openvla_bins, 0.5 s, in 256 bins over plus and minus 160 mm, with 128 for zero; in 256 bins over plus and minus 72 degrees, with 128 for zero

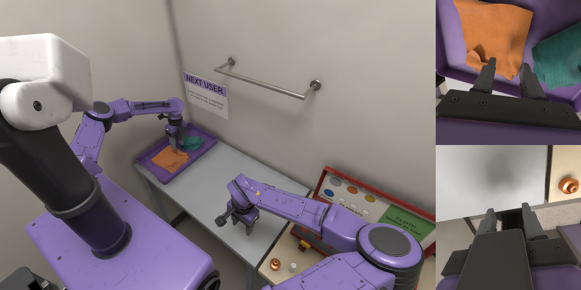R 85 279 777, 7 73 68, 74 42 -53, 47. L -206 -5 1141, -4 81 58, 64 -43 64, 43. Base. Camera 1638, -7 -73 -68

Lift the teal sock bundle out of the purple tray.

128 128 128 128 128 128 128 133 158 154 131 128 125 108 128 128 128
